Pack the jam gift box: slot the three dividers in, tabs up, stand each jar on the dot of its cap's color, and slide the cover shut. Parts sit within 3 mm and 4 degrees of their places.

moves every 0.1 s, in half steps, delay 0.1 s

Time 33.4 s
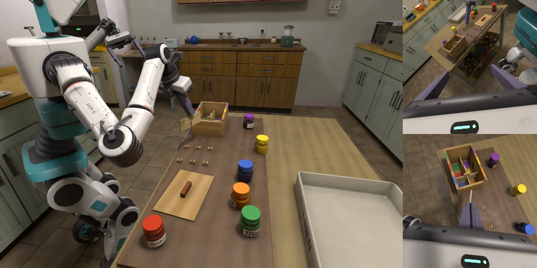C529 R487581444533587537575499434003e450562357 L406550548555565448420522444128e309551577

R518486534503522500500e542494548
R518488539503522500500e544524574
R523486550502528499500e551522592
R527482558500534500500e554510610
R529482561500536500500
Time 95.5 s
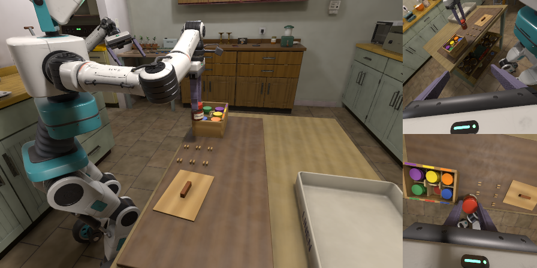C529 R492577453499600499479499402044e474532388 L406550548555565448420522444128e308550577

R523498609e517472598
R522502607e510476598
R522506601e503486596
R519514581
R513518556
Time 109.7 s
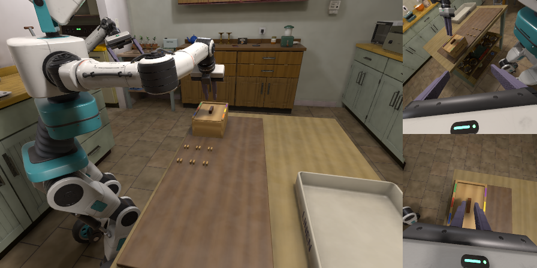C529 R507576480511586550598500479025e471527378 L406550548555565447420522444128e309551577

R494428466e487480477
R496450475e491484484
R499474488
hold
hold
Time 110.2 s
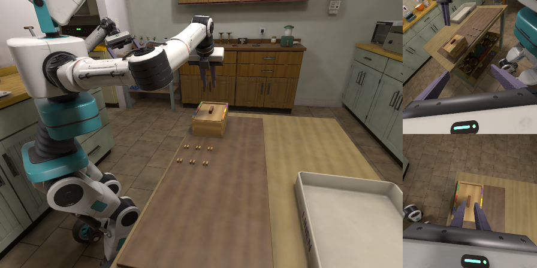C529 R506564475511586550598500479025e469524374 L406550548555565447420522444128e309551577

hold
hold
hold
hold
hold
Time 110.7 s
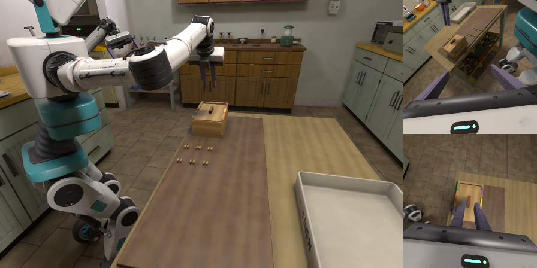C529 R506564475510586550598500479025e469524375 L406550548555565447420522444128e309551577

hold
hold
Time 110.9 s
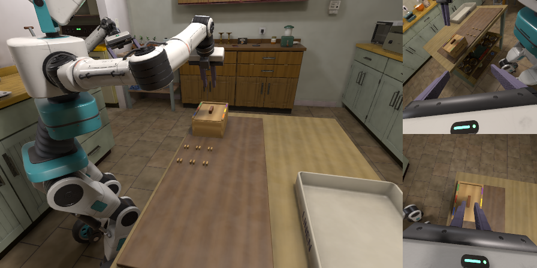C529 R506564475511586550598500479025e469524375 L406550548555565447420522444128e309551577

hold
hold
hold
hold
hold
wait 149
done
